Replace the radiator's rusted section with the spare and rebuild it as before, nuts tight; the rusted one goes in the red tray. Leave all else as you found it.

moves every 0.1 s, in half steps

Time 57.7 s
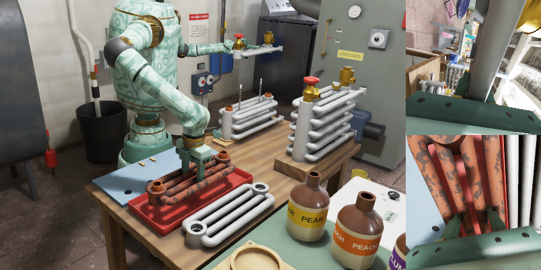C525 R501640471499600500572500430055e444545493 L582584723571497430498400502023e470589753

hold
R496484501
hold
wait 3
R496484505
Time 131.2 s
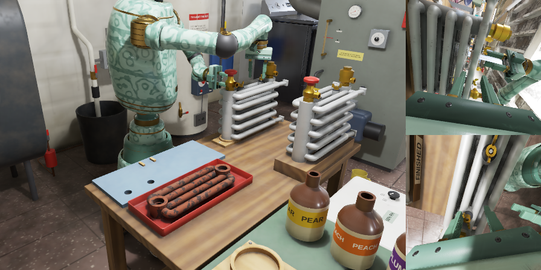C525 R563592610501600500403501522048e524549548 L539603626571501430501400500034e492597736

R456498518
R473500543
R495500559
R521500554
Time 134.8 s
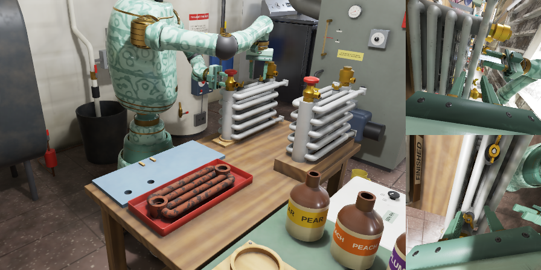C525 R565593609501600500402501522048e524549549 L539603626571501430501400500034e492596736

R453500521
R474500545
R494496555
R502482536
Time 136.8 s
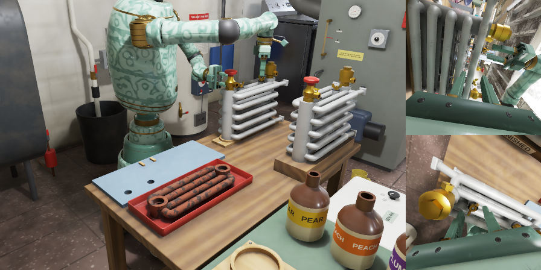C525 R571589614500600500512500401042e526535556 L539602626571501430501400500034e492596736

R498500501502392499500
R498498501503392500500
R499498498501390502500
R500498500500392500500
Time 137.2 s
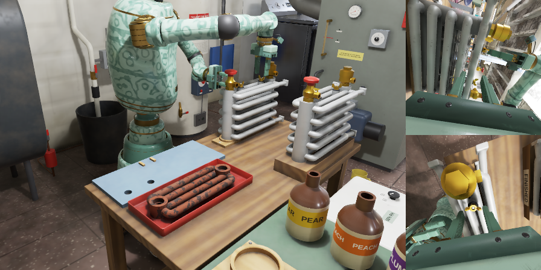C525 R571589614500600500575500434042e526532556 L539602626571501430501400500034e492596736

R500498500500392500500
R500498500500390500500
R498498501500390500500e499496498
R497500500501392502500
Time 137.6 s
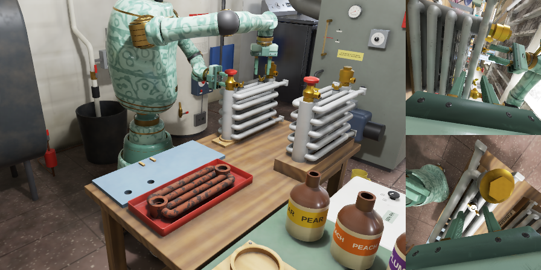C525 R571589614500600500599500512042e526530556 L539603626571501430501400500034e492597736

R499506498501392502500
R500512500500400500500
R498524501500438500500
R498530501
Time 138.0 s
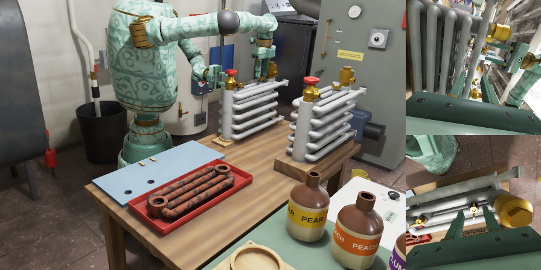C525 R571592614500600500570500572042e526530557 L539602626571501430501400500034e492597736

R499522498
R499508498500500500500
hold
hold
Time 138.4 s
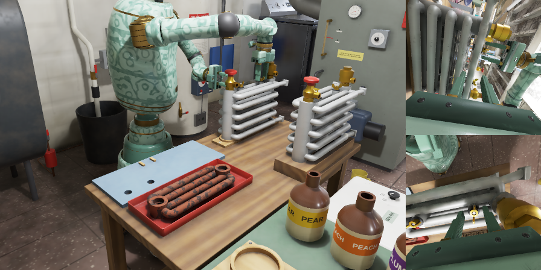C525 R571595614500600500569500573042e526531557 L539602626571501430501400500034e492597736

hold
R500498500500500500460
R498498501500500500460
R498498501500500500463
hold
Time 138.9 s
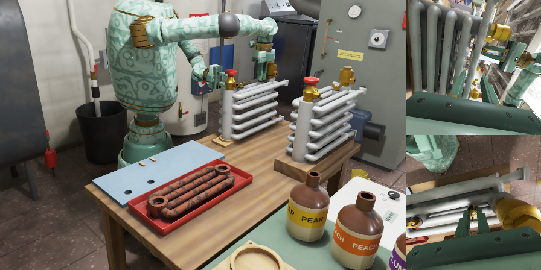C525 R571595614500600500569500573016e526531557 L539603626571501430501400500034e492597736

hold
hold
R497498500500524500500
R497500500500568500500
R498500501500598500500
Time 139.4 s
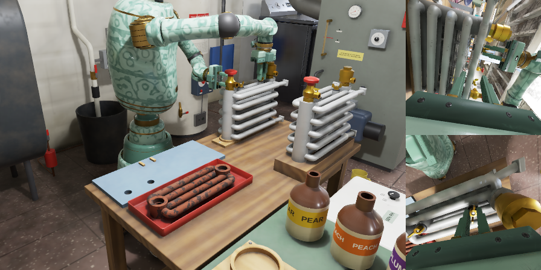C525 R571595614500600500584500555016e526532557 L539603626571501430501400500034e492597736

R498500501499608498500
R497500500499606498500
R497500500500606500500
R497500500500606500500
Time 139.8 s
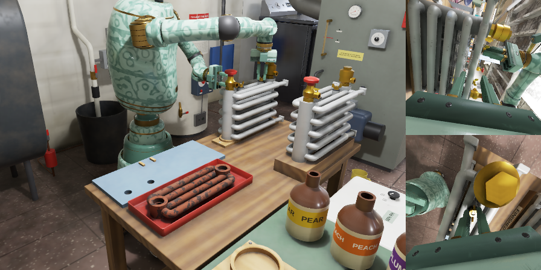C525 R571595614500600500597500477016e526534556 L539603626571501430501400500034e492597736

R497500500500608500500e500520497
R499500498500610500500
R499500498500610500500
R499500498499584498500
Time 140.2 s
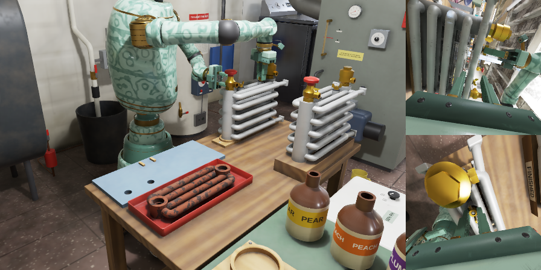C525 R571595614500600500550500413017e526538556 L539602626571501430501400500034e492597736

R500500500500540500500
R500500500500512500500
hold
hold
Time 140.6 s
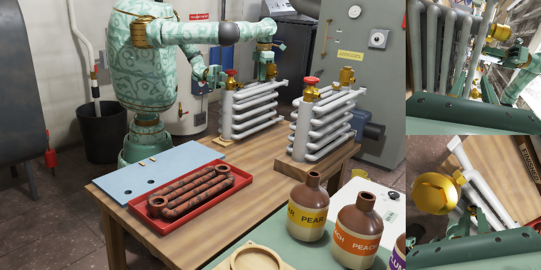C525 R570595614500600500534500406016e526538556 L539602626571501430501400500034e492597736

R500500500500540500500
R500500500500578500500
R500500500499592498500
R500500500497594500500
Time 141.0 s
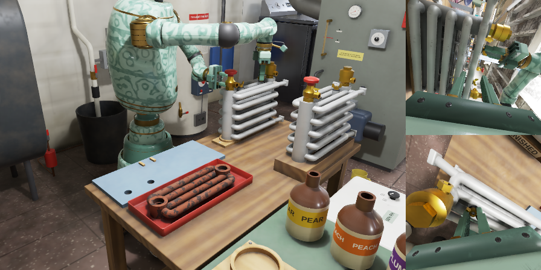C525 R571595614500600500490500400017e526540556 L539602626571501430501400500034e492597736

R500500500499596498500e501522502
R500500500500592500500
R499500498500562500500
hold
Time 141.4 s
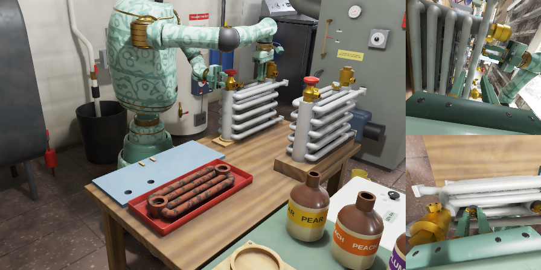C525 R571595614500600501440500420018e527543556 L539603626571501430501400500034e492597736

hold
hold
hold
R499500498498510501524
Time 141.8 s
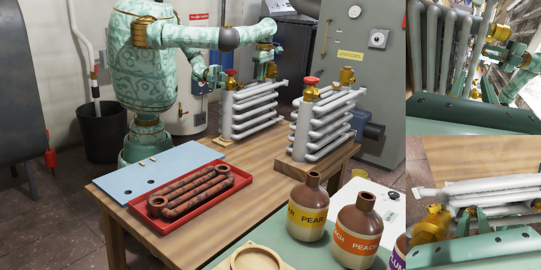C525 R571595614500600500438500421020e526543556 L539602626571501430501400500034e492597736

hold
hold
R500498503
R500494503
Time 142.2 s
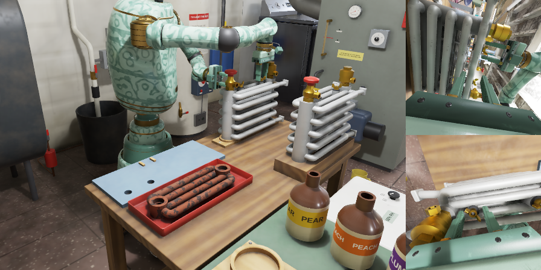C525 R571595614500600500435500424042e527543556 L539602626571501430501400500034e492597736

R498470501
R496442501
R484432502
R468430504
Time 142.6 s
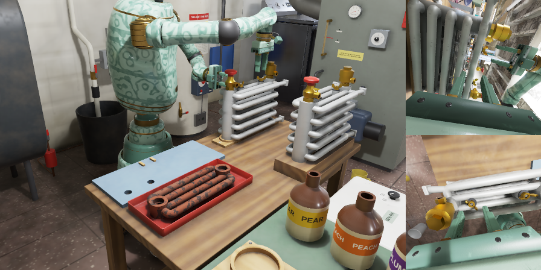C525 R568583614500600500435500424042e526537556 L539602626571501430501400500034e492597736

R451420505
R439412506
R444426505500500500500
R459452506
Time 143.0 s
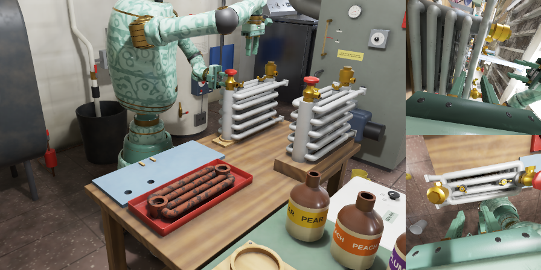C525 R557567615501600500435500424042e524527552 L539602626571501430501400500034e492597736

R478476504
hold
hold
hold
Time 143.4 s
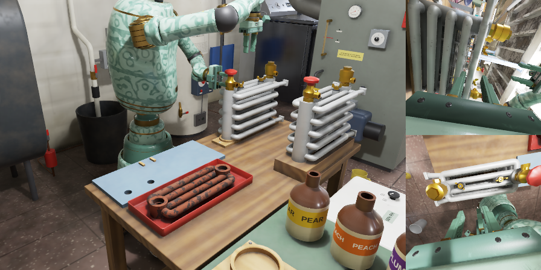C525 R555565616500600500435500424042e524525552 L539603626571501430501400500034e492597736

hold
hold
hold
hold
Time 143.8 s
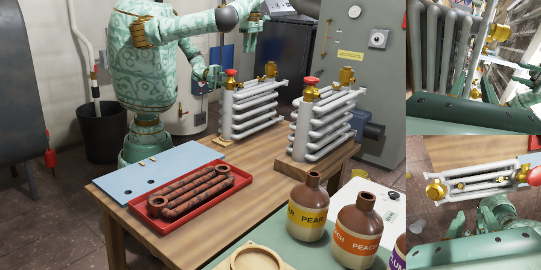C525 R555565616500600500435500424042e524525552 L539602626571501430501400500034e492597736

hold
